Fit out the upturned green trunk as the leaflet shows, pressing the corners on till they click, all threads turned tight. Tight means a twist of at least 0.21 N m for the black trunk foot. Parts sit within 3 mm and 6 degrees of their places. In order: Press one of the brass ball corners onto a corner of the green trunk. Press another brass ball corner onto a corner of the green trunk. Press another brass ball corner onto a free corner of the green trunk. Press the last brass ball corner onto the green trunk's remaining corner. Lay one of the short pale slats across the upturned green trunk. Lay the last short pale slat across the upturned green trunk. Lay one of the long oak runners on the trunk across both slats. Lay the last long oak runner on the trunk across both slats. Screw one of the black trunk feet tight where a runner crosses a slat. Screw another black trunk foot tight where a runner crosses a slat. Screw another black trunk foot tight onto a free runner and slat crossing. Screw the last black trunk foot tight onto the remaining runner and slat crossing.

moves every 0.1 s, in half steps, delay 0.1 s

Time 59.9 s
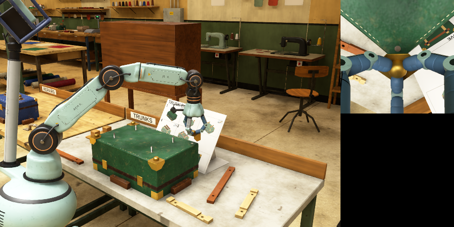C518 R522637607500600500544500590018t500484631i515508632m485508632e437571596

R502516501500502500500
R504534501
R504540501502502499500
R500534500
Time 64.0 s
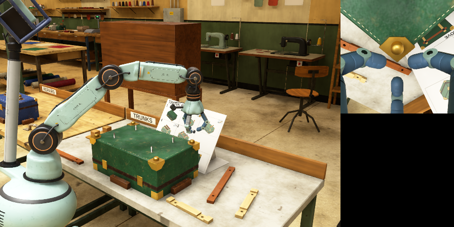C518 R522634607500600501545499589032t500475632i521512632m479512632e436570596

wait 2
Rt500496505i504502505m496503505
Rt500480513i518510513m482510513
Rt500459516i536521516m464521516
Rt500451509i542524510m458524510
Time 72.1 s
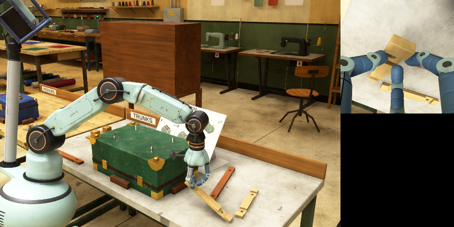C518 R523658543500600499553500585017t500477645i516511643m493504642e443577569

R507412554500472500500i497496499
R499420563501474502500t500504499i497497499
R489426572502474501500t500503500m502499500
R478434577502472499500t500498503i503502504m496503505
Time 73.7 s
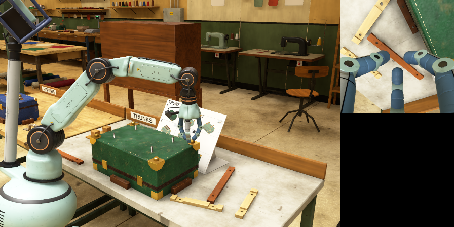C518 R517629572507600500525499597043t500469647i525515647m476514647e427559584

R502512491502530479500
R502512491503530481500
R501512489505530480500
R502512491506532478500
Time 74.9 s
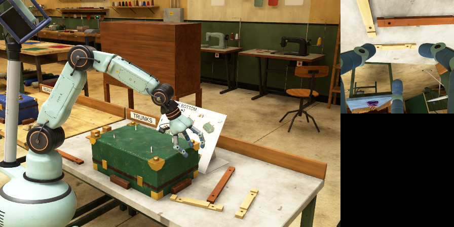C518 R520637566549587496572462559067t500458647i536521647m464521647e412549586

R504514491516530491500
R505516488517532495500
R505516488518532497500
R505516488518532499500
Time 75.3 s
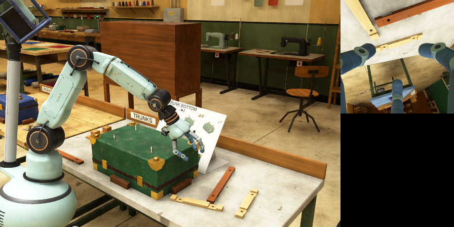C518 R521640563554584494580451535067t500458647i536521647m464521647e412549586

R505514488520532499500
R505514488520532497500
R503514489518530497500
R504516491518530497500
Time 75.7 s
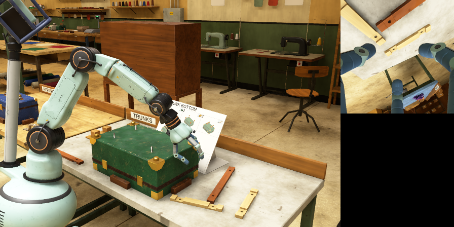C518 R522644560554584493584446503067t500458647i536521647m464521647e415551585

R506516490518532497500
R505516488518532497500
R505514488518530497500
R505514488520532497500
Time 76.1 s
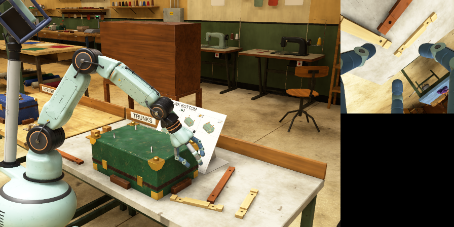C518 R523647558554584492581446479067t500458647i536521647m464521647e417552584

R505514488520532497500
R503514489518530497500
R503514489518530497500
R505516488518532497500
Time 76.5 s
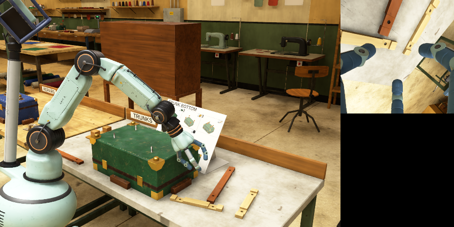C518 R524650555554584492570450449067t500458647i536521647m464521647e420554582

R506516490518532497500
R506514490518530497500
R505514488520530497500
R505514488520532497500
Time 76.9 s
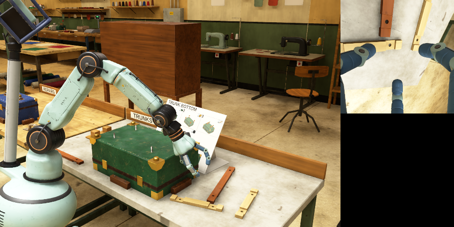C518 R525653553554584491556456430067t500458647i536521647m464521647e422555581

R505514488519532501500
R506514490519530507500
R506514490518530512500
R505512488516528514500
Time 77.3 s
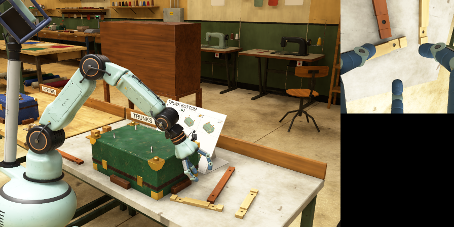C518 R526657551550586491537469413067t500458647i536521647m464521647e425558580

R506510490517528516500
R506512490515530519500
R506512490515530517500
R506512490513530517500
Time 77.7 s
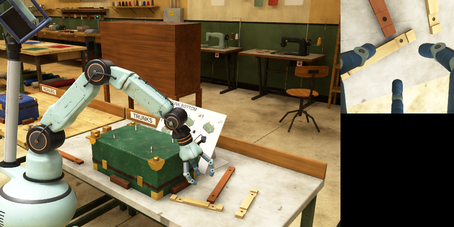C518 R527659549537593493520484403067t500458647i536521647m464521647e431563577

R506512490513530517500
R508514492511530518500
R508512492511530518500
R506512490509528518500
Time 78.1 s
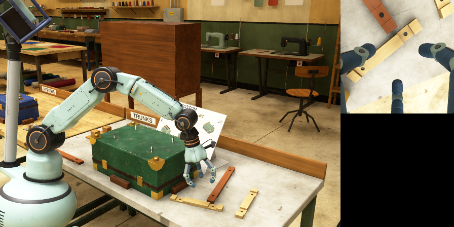C518 R528662547523597495498495400067t500458647i536521647m464521647e437570574

R502508493506518513500
hold
hold
hold
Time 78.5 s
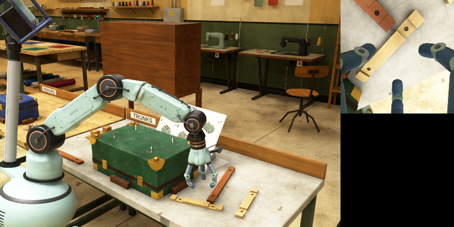C518 R529664545513599497484499401067t500458647i536521647m464521647e442575571

R505506495504514507500
R506512492506526515500
R507518488505530517500
R507516488504530515500
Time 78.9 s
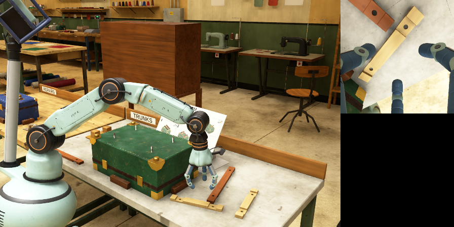C518 R529666544506600498472500404067t500458647i536521647m464521647e446583568

R504510491503518510500
hold
hold
hold
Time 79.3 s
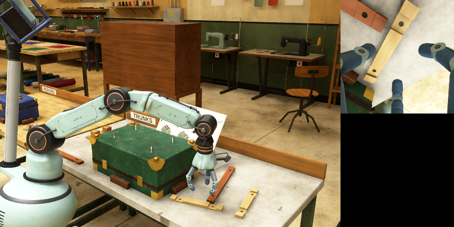C518 R530667543500600500461500408067t500458647i536521647m464521647e449587567

R491518505
R482536509
R473548514
R467558515502502499500
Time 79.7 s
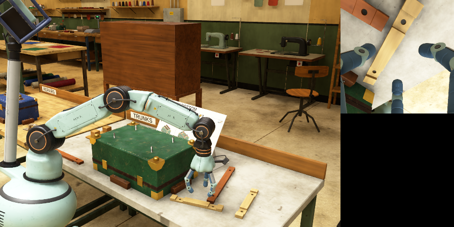C518 R527673544500600500461500408067t500458647i536521647m464521647e448585568

R471562514
R480556510
R489544505
R496532501
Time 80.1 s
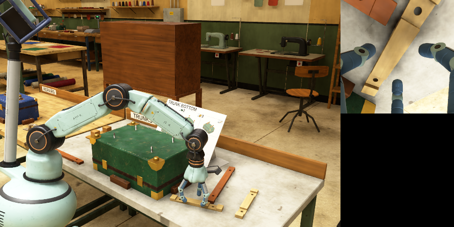C518 R522684546500600501461500408067t500458647i536521647m464521647e448585569

R498516501
hold
hold
hold
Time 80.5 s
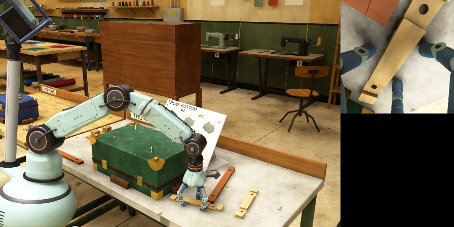C518 R521688547500600500461500408067t500458647i536521646m464521647e448586570

R500504500500500500500t500506499i496498500m504497500
R500502500
Rt500505500
Rt500504500i496498500m504497500
Rt500504500i496498500m504497500
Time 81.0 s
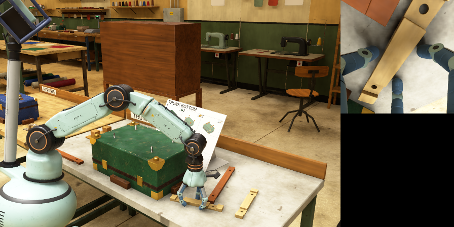C518 R521688547500600500461500408059t500464646i534519646m466519647e448586570

Rt500505500i496498500m504497500
Rt500505500i496498500m504498500
Rt500504500i496498500m505498500
Rt500505500i496498500m504498500
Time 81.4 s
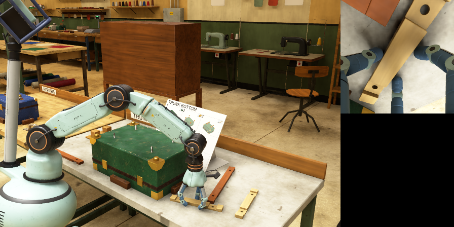C518 R521688547500600500461500408050t500470646i529517646m470517647e448586570

Rt500505500i496498500m504498500
Rt500502500i496498500m504497500
Rt500499500i501500500m504497500
Rm505497500
R502502499m505497500
Rm505497500
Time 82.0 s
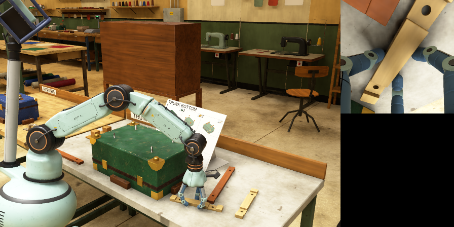C518 R521688547500600500461500408044t500471647i527516646m474516647e448586570

Rm505497499
Rt500503499i498499500m503498499
Rt500507498i494496498m506496497
R500498500t500510497i490494497m509494496
R500476500500498500500t500510497i490494497m510493496
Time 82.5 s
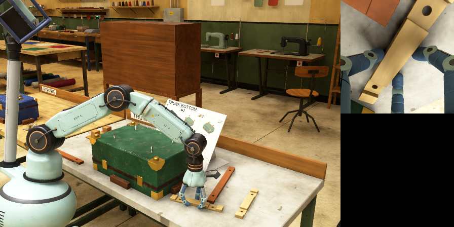C518 R521688547500600500461500408041t500472647i526515646m478514646e448586570

R502450501500494500500t500510497m508492497
R506436507500482500500i494494498m507493497
R509436510500472500500i496495498m505493497
R508440514500466500500i497495498
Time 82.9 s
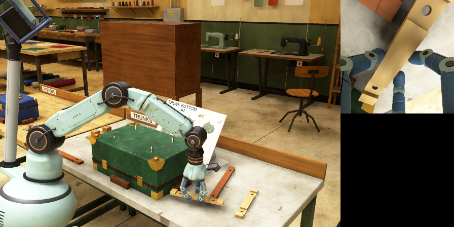C518 R522677548500600500470500405033t500472647i519514645m483514645e445581571

R506448515500464500500
R507450517500464500500
R505452519500466500500
R504452522500466500500i498494499m503492498
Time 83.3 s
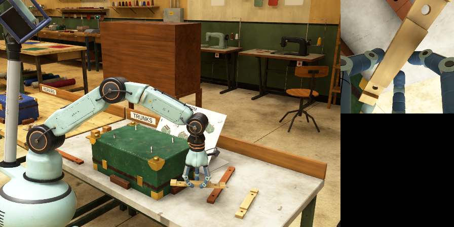C518 R523667551500600500493500400032t500472647i519513645m483513645e444578572

R502454522502464501500
R501456525502464501500
R501456527500466500500
R499454527500466500500
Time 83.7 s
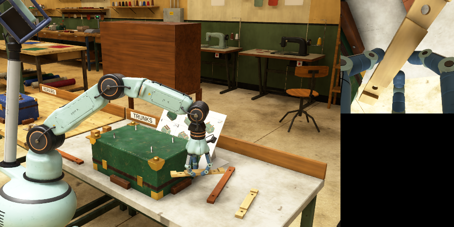C518 R524655556500600500523500403032t500472647i519513645m483513645e441574575

R495456528500464500500
R494460531500464500500i499494498m502491497
R493462533500466500500
R491464536500466500500
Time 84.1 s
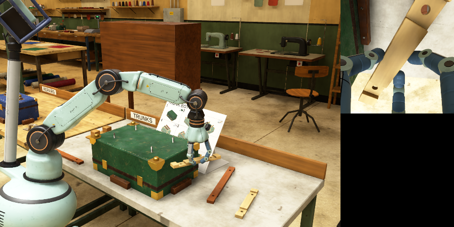C518 R523647562500600500546500411032t500472647i519513645m483513645e439571578

R487464537501466502500i496496498m505494497
R483464542501466502500
R477464552500468500500
R462466566500478500500
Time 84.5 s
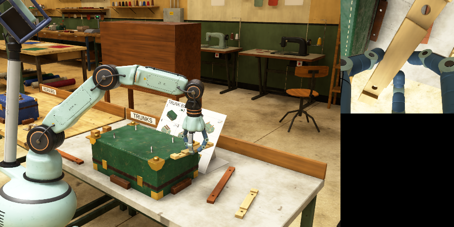C518 R520639571500600500568500426032t500472647i519513644m483513644e435567582

R453468579
R446478581502498501500
R443490578
R449500562500500500500
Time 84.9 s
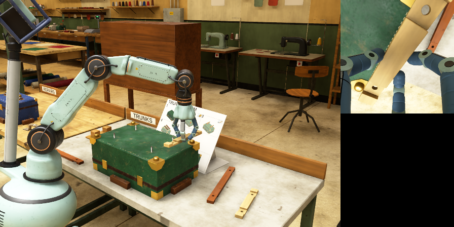C518 R508632589500600500575500434032t500472647i519513644m484513644e422556592

R459504547
R478504525
R494502508
hold
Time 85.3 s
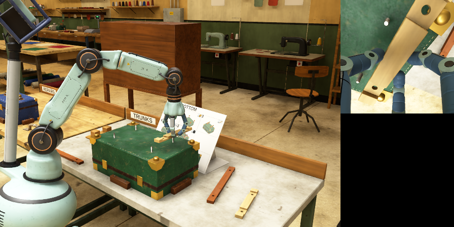C518 R501633597501600500575499434032t500472647i519513644m484513644e417553594

hold
R484502496503500503500
R467506493505500505500
R456510491505500505500
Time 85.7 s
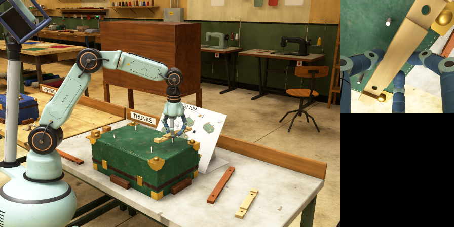C518 R499634597499600501575502434032t500472647i519513644m484513644e415552594

R452512490505498505500
R465518493505498503500
R481522497
R493518498
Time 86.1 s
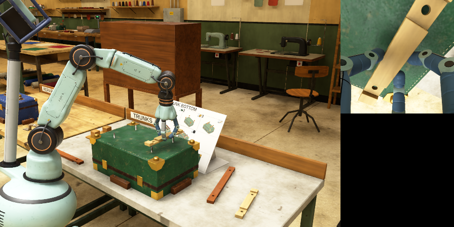C518 R490637595497600505575506434032t500472647i519513644m484513644e410549593

R498510499
R498504499
R497504497
R499506498
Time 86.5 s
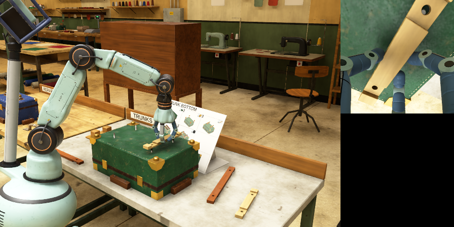C518 R489639595496600505575506434032t500472647i518513644m484513644e410549593

hold
R500506500
hold
hold
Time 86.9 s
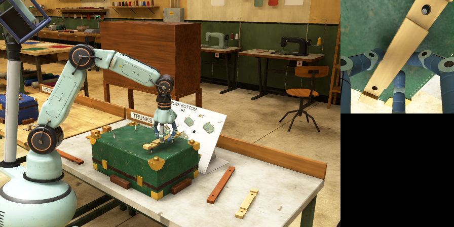C518 R489640595496600505575506435031t500472647i518513644m485513644e410549593

hold
R499502498
R497502497
R496504495
R500500500
R504498505
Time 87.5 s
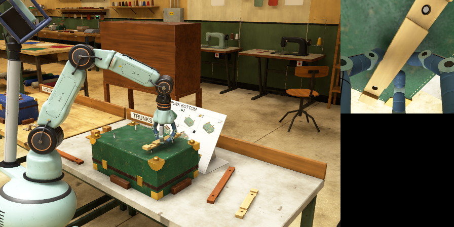C518 R489640594496600505575506434031t500472647i518513644m485513644e410549593

R505500505
R505500505
R506500507
hold
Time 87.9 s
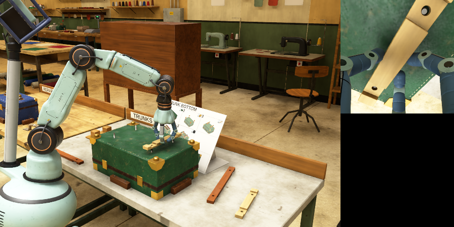C518 R489640595496600505575506435030t500472647i517513644m485513644e411549593

R502502501
R499506498
hold
hold
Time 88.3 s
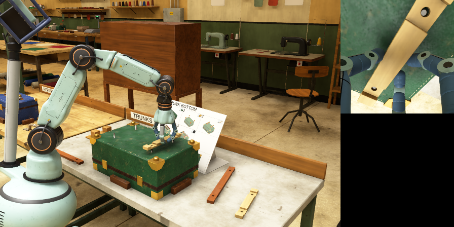C518 R490641595496600505575506435030t500472647i516513644m485513644e411549593

hold
R498510501
R498520501
R500524500
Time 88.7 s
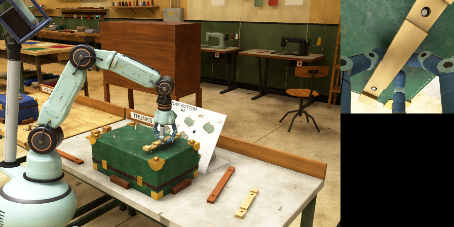C518 R489642595496600505575506434030t500472647i516513644m485513644e411550593

R502520499
R500512500
hold
hold
